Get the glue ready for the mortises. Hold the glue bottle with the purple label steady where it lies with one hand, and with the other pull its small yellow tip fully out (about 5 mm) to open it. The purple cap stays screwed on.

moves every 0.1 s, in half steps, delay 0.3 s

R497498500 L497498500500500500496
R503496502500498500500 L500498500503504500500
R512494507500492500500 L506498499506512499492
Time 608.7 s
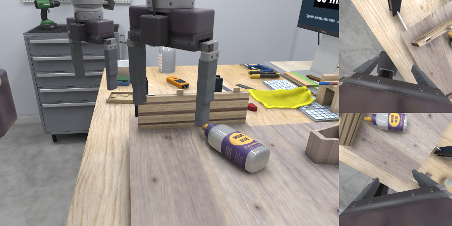C525 R499545350500600500580500440110e454434335 L453557415500600500580500440110e403452399

R525492514500486500500 L514496501510520500500
R537490521500480500500 L523494503514528501491
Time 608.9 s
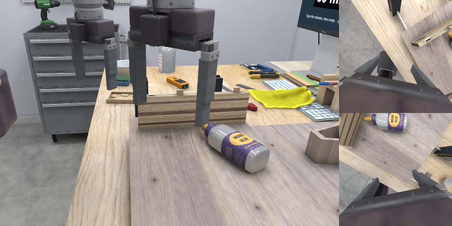C525 R499545350500600500580500441110e454434335 L453557415500600500580500440106e403452399

R543490526503476500500 L528492503517534501500
R545490527503476500500 L532492504518536499492
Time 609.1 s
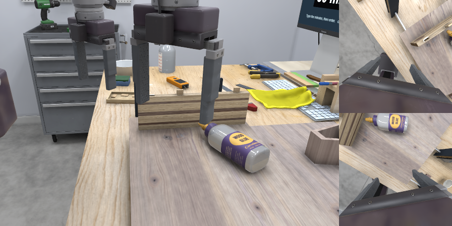C525 R501544351500600500583500444110e455435335 L454557415500600503577502436098e404452398

R543490526501476498500 L532492504518536499500
R541488526501476498500 L534490505518536499492
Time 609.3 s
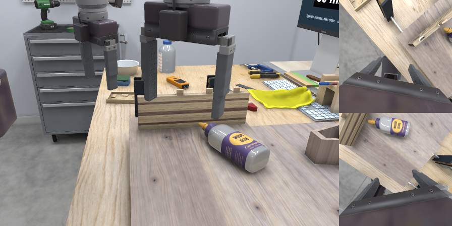C525 R506543353499600500587501450110e457436336 L457556416500600508569506428089e405453397

R539488525501476498500 L536490505520536497500
R539490525503476500500 L538490503520536497492
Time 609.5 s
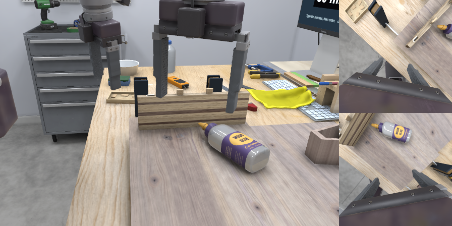C525 R510543355499600501590501456110e461438338 L460556416501599513562510422081e406454395

R537492523503474500500 L539490502521536499500
R535492524501476498500 L540490503520536500492
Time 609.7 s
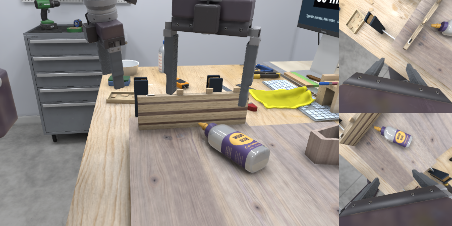C525 R515542359499600501594501466110e464440339 L465555417504598521548516414073e407455393

R533492525501476498500 L542488502518534499500
R531490526503476500500 L543488500520534497491
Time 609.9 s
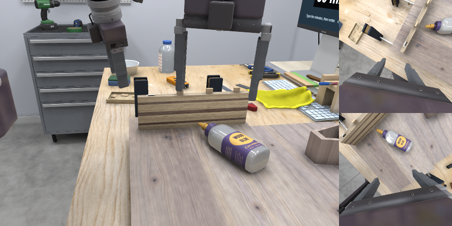C525 R520541361499600502597502475110e467442341 L469554417508596527537522410065e409456391

R529492525503476500500 L542488497520536497500
R527492523501476498500 L544486496521536499492
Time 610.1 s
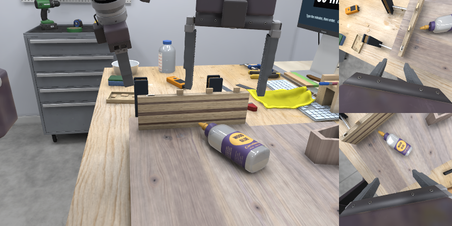C525 R523540363499600502598502482110e469444342 L473553417511594531528528408057e410458389

R527494523501476498500 L545486494520536500500
R526494522503476500500 L543486493520536500500
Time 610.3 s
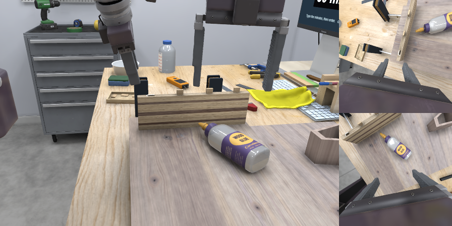C525 R527539366498600503600502493110e472447343 L479552417516591537513535407048e411459388

R523494523503476500500 L543486490520534497500
R520494523503474500500 L545486487520534497500
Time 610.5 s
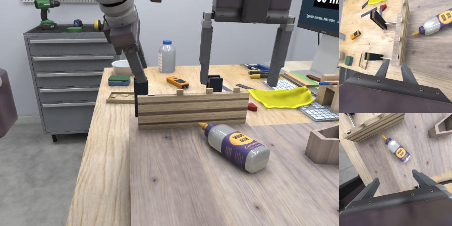C525 R530539369498600502600502502110e475449345 L484551417522588542501542409040e412460386

R519494522501476498500 L545486484520536500500
R517496521501476498500 L543486483520536500500
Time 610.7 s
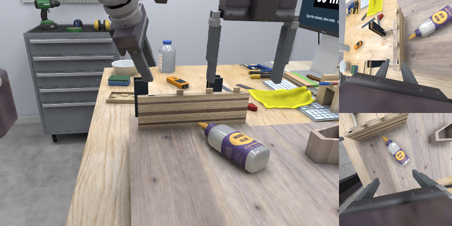C525 R533539371498600503600502508110e477452346 L487550416525586544492547412040e413461385

R517496521503476500500 L543486480521534499500
R514496521503476500500 L543486480521534499500
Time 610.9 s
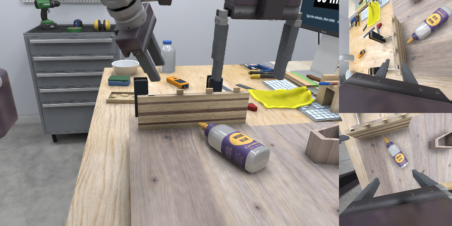C525 R536538374497600504598502520110e479455347 L494548415533582547479554419040e414462383

R513496520504476498500 L543486477523534500500
R511496518504476498500 L539486475522534501500
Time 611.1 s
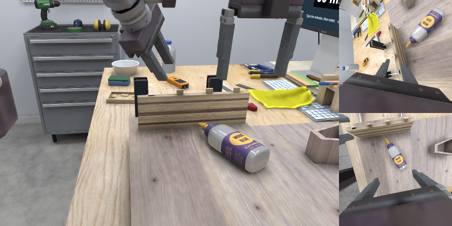C525 R538538376497600504596502528110e481458349 L498547413539579548469560426040e415464382

R509496517501476498500 L538488473520532500500
R506498515501478498500 L535488474518530499500
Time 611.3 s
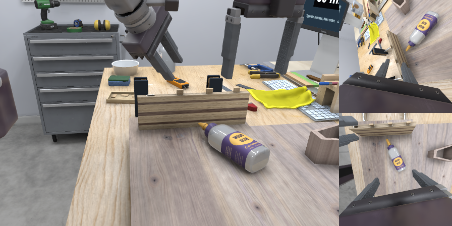C525 R540538378496600504593502537110e483461350 L503546411545575549460565436040e415465380

R503498512501484498500 L524492478514524501500
R501498508503490500500 L517492485510518500500
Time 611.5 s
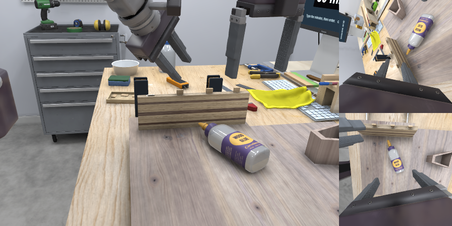C525 R541537380496600505589501545110e485463351 L508544408550572549452570447040e416467379

R498498506500494500500 L509494492506510499500
R498498503500496500500 L501496496503504500500
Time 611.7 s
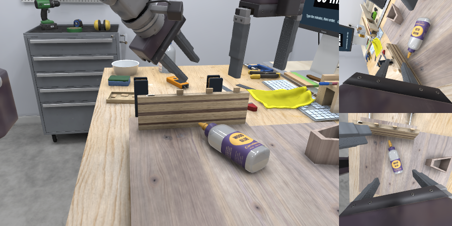C525 R542537382496600505586500552110e486466352 L512544405555569548447573456040e417468378

hold
hold
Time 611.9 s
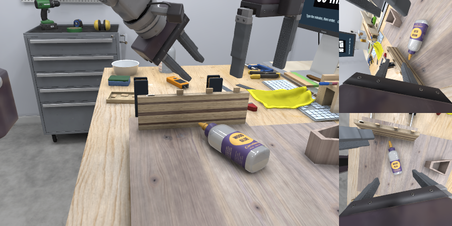C525 R543537383496600506584500554110e486468353 L513543404557567547445574462040e417469377

hold
hold
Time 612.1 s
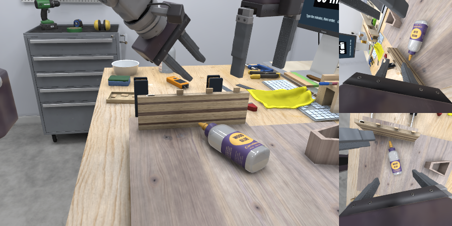C525 R543537383496600505583500555110e487469353 L514543404558567547444574463040e417469377

hold
R492496497 L494496498
L493496500
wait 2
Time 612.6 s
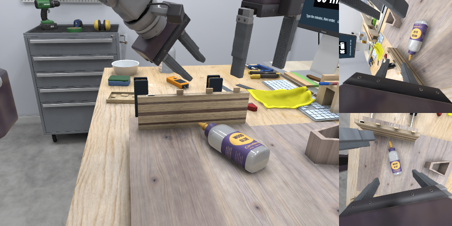C525 R543537383496600506583500555110e487469353 L514543404558567547444574463040e417469377

hold
R496500499 L496502499
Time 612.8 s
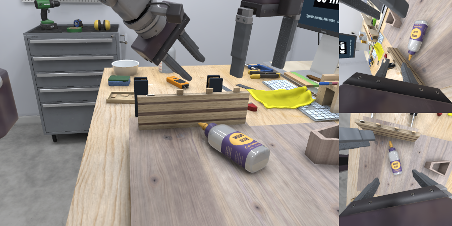C525 R543537383496600506583500555110e487468353 L513543404558567547444574463040e417468377

R496510499e500512500 L496512499e501514498
R496524499e500530500 L496524499e501530498
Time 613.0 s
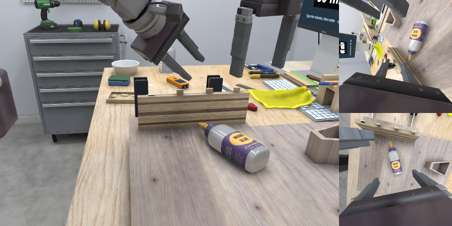C525 R542537383496600506583500555110e487468353 L513543404558567547444574463040e417468377

R496538499e500544500 L496538499e501544498
R497550500e500548500 L497550500e503550500
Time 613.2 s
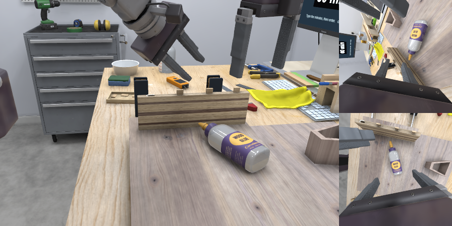C525 R543537383496600506583500555110e487468353 L513543404558567547444574462040e417468377

R497550500e502544501 L497550500e503550500
R496544499e500542500 L497544500e503546500
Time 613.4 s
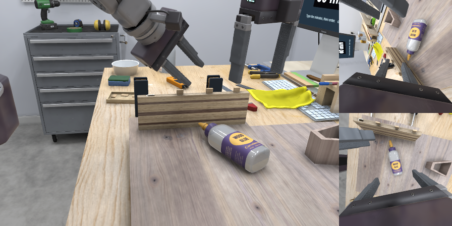C525 R542541383496600506583500555110e486470353 L513547404558567547444574463040e417471377

R496536499e500542500 L496538499e501544498
R496536499e501544498 L496538499e500542500
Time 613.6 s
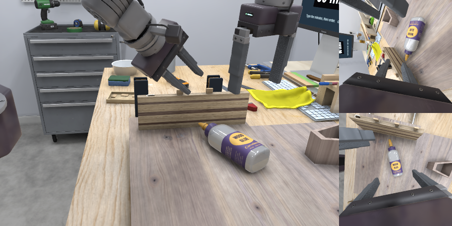C525 R543547383496600506583500555110e487475353 L513553404557567547444574462040e417476377

R496536499e501544498 L496536499e500542500
R496540499e501544498 L496540499e500544500
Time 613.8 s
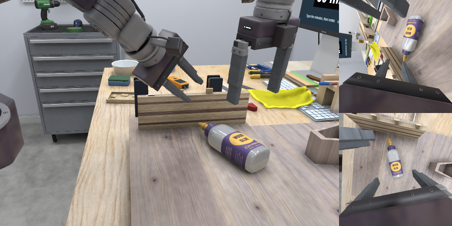C525 R542552383496600506583500555110e486479353 L513557404558567547444574462040e417481377

R496538499e501544498 L497538500e500544500
R497538500e501544498 L497540500e500544500
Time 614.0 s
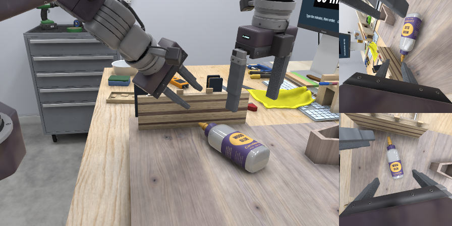C525 R542556383496600506583500555110e486483353 L513561404558567547444574462040e417485377

R497536500e503544500 L496536499e500542500
R496528499e501542498 L496528499e498536499
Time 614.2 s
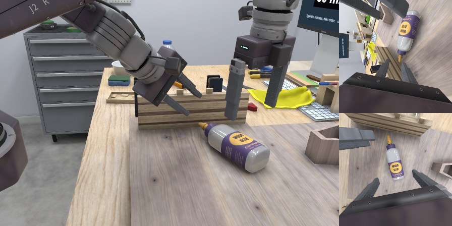C525 R542560383496600506583500555110e486488353 L513566404558567547444574462040e417489377

R496512499e501530498 Le497524500
hold
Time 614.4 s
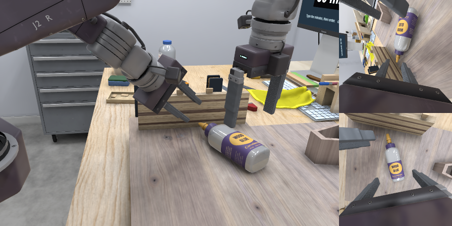C525 R542564383496600506583500555110e486492353 L513570404558567547444574462040e417494377

hold
hold
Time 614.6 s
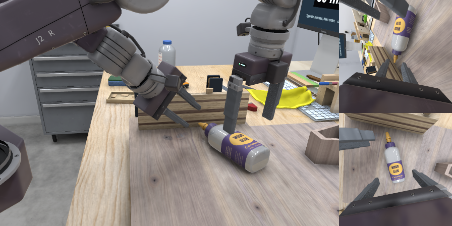C525 R542567383496600506583500555110e486496353 L513573404558567547444574463040e417497377

hold
hold
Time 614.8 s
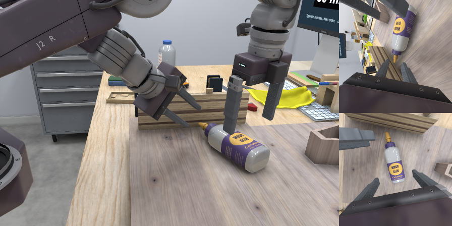C525 R542567383496600506583500555110e486498353 L513572404558567547444574462040e417498377

R497518500500500500496 L505508504501500498497
R498538503500498500500 L511516508501500498496
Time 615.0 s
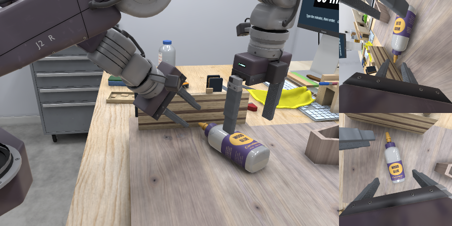C525 R542567383496600506583500555110e486498353 L513573404558567547444574462040e417498377

R499556504500498500496 L516522515
R501564506501498498496 L519524517500498500496
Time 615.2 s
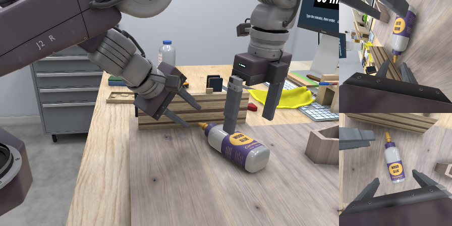C525 R542567383496600506583500555110e486498353 L513573404558567547444574463040e417498377

R498564506501498498496 L519526517
R495558504500498500496 L518522516
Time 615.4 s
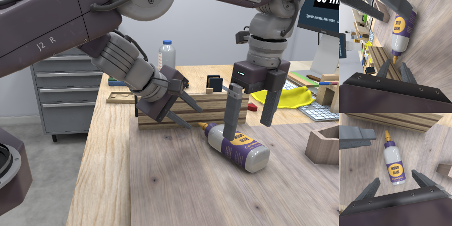C525 R542572383496600506583500556105e487499353 L515575405558567547445575463036e418501377

R493544502500498500496 L512516511
R494528501501500498496 L507510508
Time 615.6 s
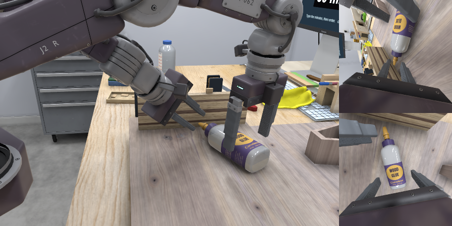C525 R543578384496600506583500556102e488501354 L517577406557567548445574462033e420505378

R497512500501500498496 L502504504
R498502499498500499496
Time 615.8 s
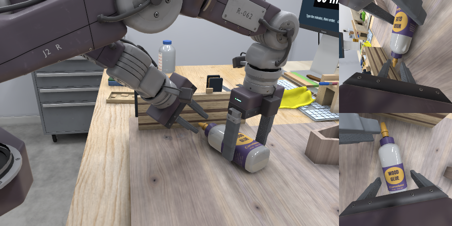C525 R542586384495600506582501557097e488503354 L520580409557567548445574462033e421509379

R497498498498500499496
R496496499500500500496
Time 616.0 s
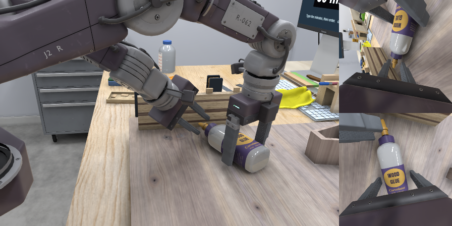C525 R542588384496600506582500557093e489504355 L521581409557567548445574462033e422511379

R497496500500500500496
R497498500500500500496
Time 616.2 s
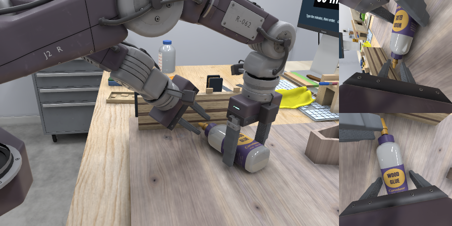C525 R543589384496600505582500557089e489504355 L521581409557567548445574462033e422512379

R496498499500500500496
R496498499500500500496
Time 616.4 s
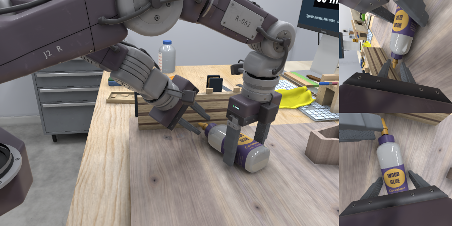C525 R542588384496600506582500557085e489504355 L521581409557567548445574462033e422512379

R498498499501500498496
R498498499501500498496
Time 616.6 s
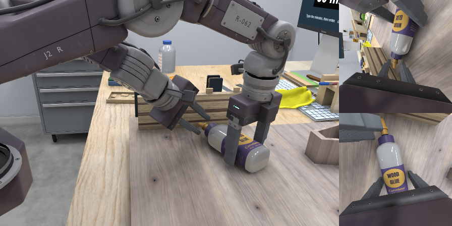C525 R542589385496600505582500557081e489504355 L521581409557567548445574462033e422512379

R496496499500500500496
R496496499500500500496
